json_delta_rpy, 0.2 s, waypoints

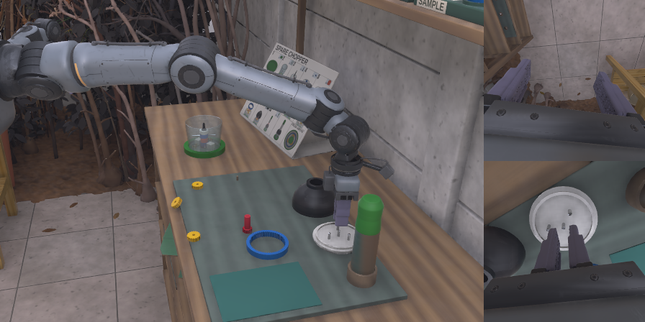R -35 -907 76, 0 0 -100, -100 1 0, 17. L 666 -11 140, 0 0 -100, 0 100 0, 94. Base. Camera -1030 -706 716, 89 2 -45, 3 -100 0

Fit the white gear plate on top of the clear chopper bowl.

{"right": {"position": {"x": 0.9, "y": 0.7, "z": -19.3}, "rotation": {"roll": 0.0, "pitch": 0.0, "yaw": -3.5}}}
